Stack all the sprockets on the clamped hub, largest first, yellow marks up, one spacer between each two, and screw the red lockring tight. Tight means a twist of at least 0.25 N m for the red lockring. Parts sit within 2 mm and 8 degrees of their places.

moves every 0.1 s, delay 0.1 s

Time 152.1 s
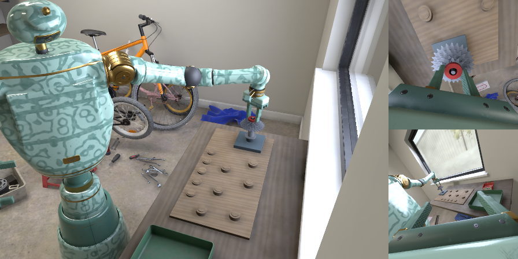C534 R383639402594507534532520407110e281661429 L573688555502600501452500588040e499638559

L500500501501559500500
L500500501501559500500
L500501501501560500500
L500501501501560499500
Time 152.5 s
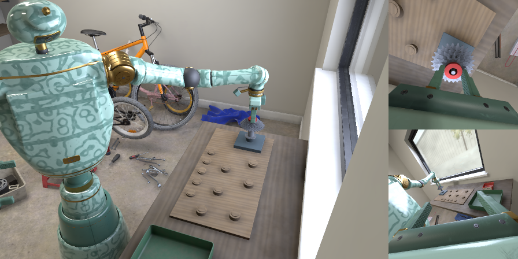C534 R383639402594507534532520407110e281661429 L573688555504600501536498593040e498639560

L500501501501559499500
L500501501501559499500
L500501501501559499500
L501501501501560499500
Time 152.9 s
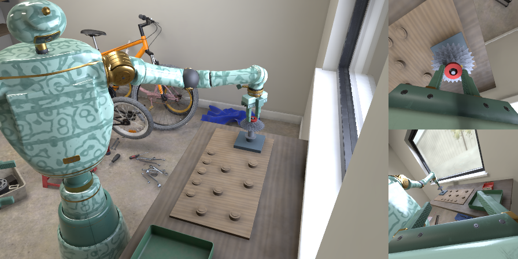C534 R383639402594507534532520407110e281661429 L572688555506600499590496543040e497640560

L501501501501560499500
L501501501501558498500
L501500500500544499500
L500500500500529499500
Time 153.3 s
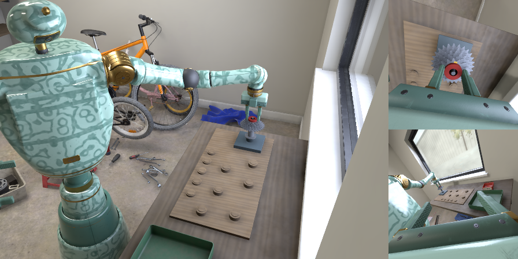C534 R383639402594507534532520407110e281661429 L573688555506600497588494452041e497640560

L500500500500491500500
hold
hold
hold
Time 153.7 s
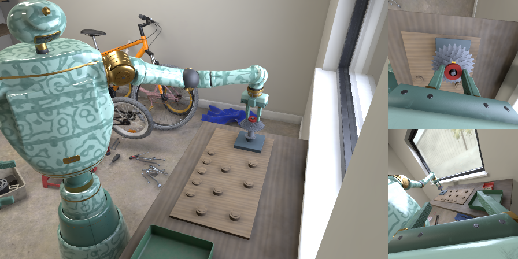C534 R383639402594507534532520407110e281661429 L573688555505600497588494453040e498640560

hold
L500499500500510499500
L500499500500522499500
L500499500500529500500
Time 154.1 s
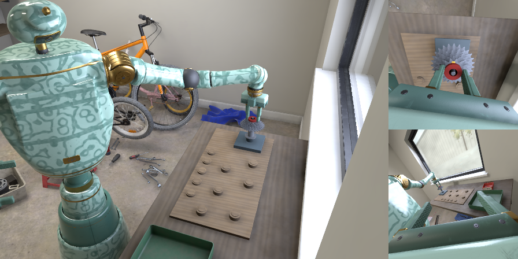C534 R383639402594507534532520407110e281661429 L573688555505600497581494441041e497640560

L500500500500528500500
L500500500500518499500
hold
hold
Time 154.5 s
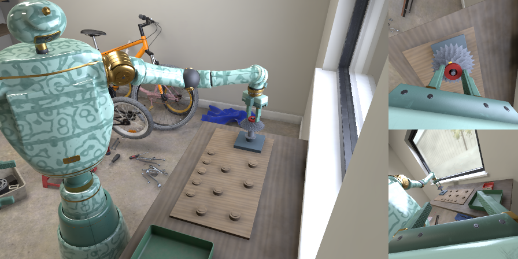C534 R383639402594507534532520407110e281661429 L573688555505600496563494423040e498640559

hold
hold
hold
L500500501
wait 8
L500500500500504500500
L500500500500510500500
L500500500500515499500
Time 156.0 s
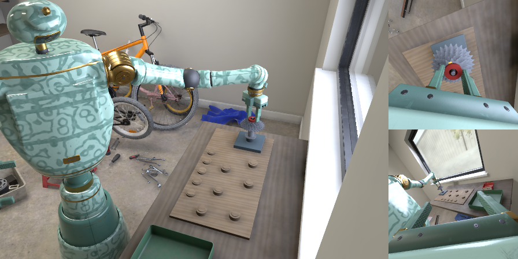C534 R383639402594507534532520407110e281661429 L573688555504600496562494422040e498640559

L500500501500514499500
L500499500500510499500
L499499500500507500500
L499499500500506500500
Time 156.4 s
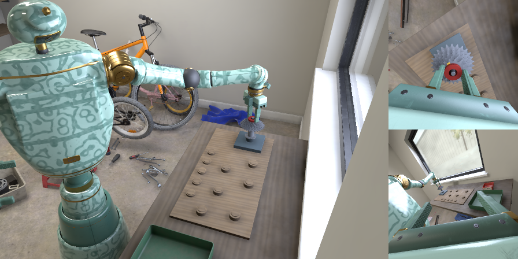C534 R383639402594507534532520407110e281661429 L573688555505600496547494412040e498640559

L500499500500506500500
L500499500500506500500
L500499500500506499500
L500499500500507499500
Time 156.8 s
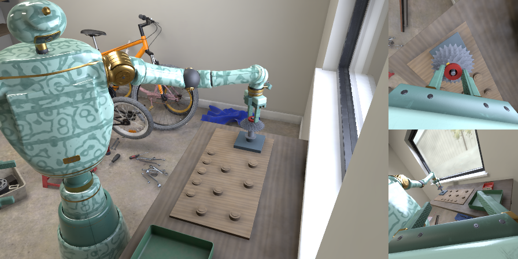C534 R383639402594507534532520407110e281661429 L573688555504600496541495409040e498639559

L500500500500507500500
L499500500500506500500
L499500500500506499500
L500500500500506500500
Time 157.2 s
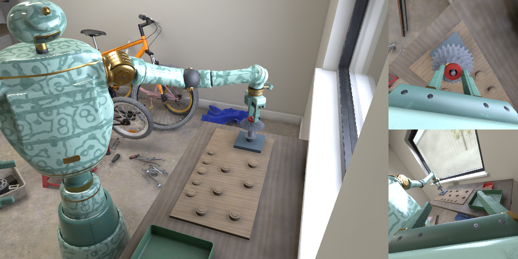C534 R383639402594507534532520407110e281661429 L573688555505600496532495405040e498640560

L500500500500506500500
L500500500500506500500
L500500500500510499500
L499500500500514499500
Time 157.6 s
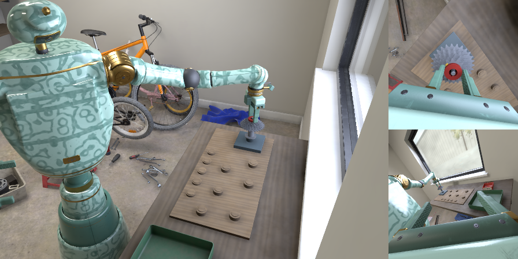C534 R383639402594507534532520407110e281661429 L573688555504600496525495403040e498640559

L499499500500516499500
L500500500500517500500
L500500500500514500500
hold
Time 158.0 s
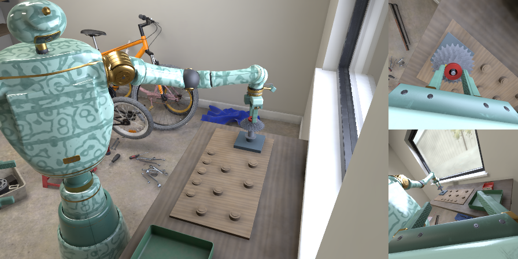C534 R383639402594507534532520407110e281661429 L573688555505600496504496400040e498640559

hold
hold
L500499501500501500521e500503497
hold
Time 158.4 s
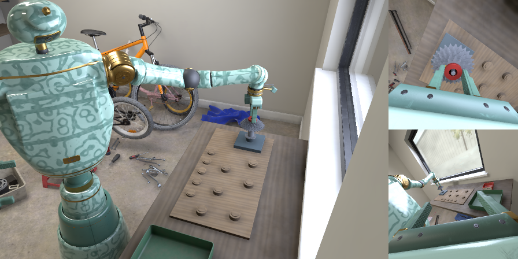C534 R383639402594507534532520407110e281661429 L573688555504600496498496400040e498640559

hold
hold
hold
hold
L499500499500488500489
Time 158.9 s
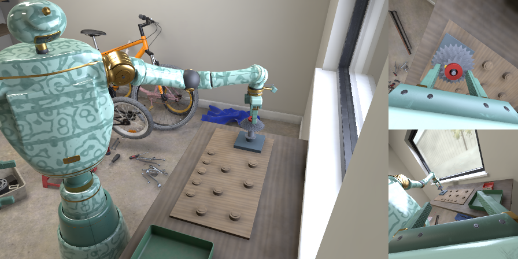C534 R383639402594507534532520407110e281661429 L573688555505600496498497400061e498641559

L498500499500475500500
L499500500500463500500
L500499500500456500500
L500499500499459500500
